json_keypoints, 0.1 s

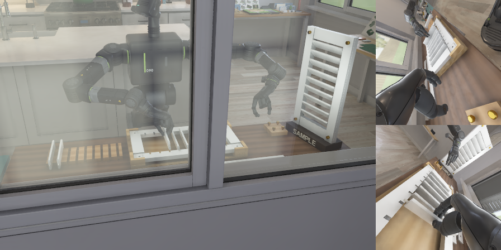R 477 -44 870, 20 15 -97, 6 98 17, 5, tips 14 36 124, 23 55 126, 6 56 125, -10 43 56, -22 42 51. L 463 459 906, 42 5 -91, -12 99 0, 53, tips 15 -13 124, 24 -81 126, 6 -81 125, -10 -40 66, -22 -39 59. Base. Camera 1936 -357 1653, -86 25 -45, 27 96 1
{"right": {"points": [452.8, -62.7, 986.4, 476.0, -56.4, 868.2, 477.5, -31.9, 872.4], "thumb": [14.5, 35.5, 124.2], "index": [23.3, 54.9, 126.2], "middle": [6.1, 55.9, 125.0], "ring": [-10.1, 42.5, 55.8], "little": [-22.1, 42.2, 50.9]}, "left": {"points": [413.0, 452.9, 1015.1, 458.4, 495.0, 906.0, 467.3, 422.4, 906.2], "thumb": [14.8, -12.8, 124.2], "index": [23.7, -80.5, 125.5], "middle": [6.2, -81.4, 125.2], "ring": [-9.8, -40.0, 66.4], "little": [-21.6, -39.2, 59.1]}, "base": [0.0, 0.0, 0.000]}

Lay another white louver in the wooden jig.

{"right": {"points": [455.0, -70.7, 973.3, 474.7, -57.2, 855.3, 476.3, -37.7, 859.4], "thumb": [17.0, 53.2, 118.2], "index": [21.2, 44.3, 122.3], "middle": [6.0, 48.0, 121.1], "ring": [-10.6, 42.0, 56.4], "little": [-21.7, 42.2, 50.8]}, "left": {"points": [413.1, 452.7, 1015.1, 458.4, 495.1, 906.0, 467.4, 422.1, 906.1], "thumb": [14.6, -13.1, 124.2], "index": [23.7, -80.4, 125.5], "middle": [6.2, -81.2, 125.7], "ring": [-9.9, -39.4, 65.8], "little": [-21.1, -39.4, 58.7]}}
